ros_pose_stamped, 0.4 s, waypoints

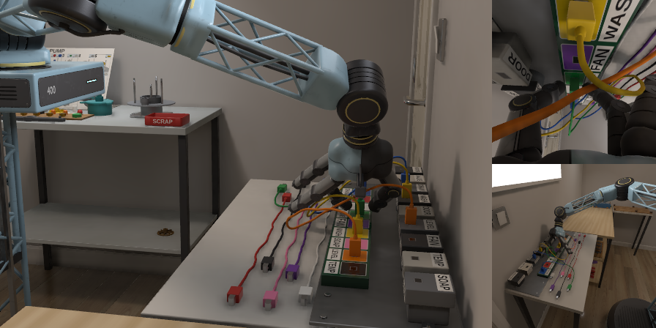R 811 -85 52, 3 58 -82, -100 4 -1, 30, tips 0 -28 176, 30 123 158, 0 26 178, -30 123 159. Base. Camera 799 -1277 394, -17 96 -22, 98 17 0
pose: {position: {x: 0.8115, y: -0.0848, z: 0.0519}, orientation: {x: -0.662, y: 0.686, z: 0.206, w: 0.221}}
gripper: {position: 0.0301}
thumb: {thumb_x: 0.0000, thumb_y: -0.0279, thumb_z: 0.1757}
index: {index_x: 0.0303, index_y: 0.1232, index_z: 0.1584}
middle: {middle_x: 0.0000, middle_y: 0.0256, middle_z: 0.1782}
ring: {ring_x: -0.0303, ring_y: 0.1227, ring_z: 0.1587}
base: {forward: 0.0000, left: 0.0000, turn_left: 0.000}

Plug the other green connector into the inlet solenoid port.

pose: {position: {x: 0.8078, y: -0.1060, z: 0.1380}, orientation: {x: -0.662, y: 0.686, z: 0.206, w: 0.221}}
gripper: {position: 0.0283}
thumb: {thumb_x: 0.0000, thumb_y: -0.0276, thumb_z: 0.1755}
index: {index_x: 0.0303, index_y: 0.1247, index_z: 0.1569}
middle: {middle_x: 0.0000, middle_y: 0.0252, middle_z: 0.1779}
ring: {ring_x: -0.0303, ring_y: 0.1238, ring_z: 0.1579}
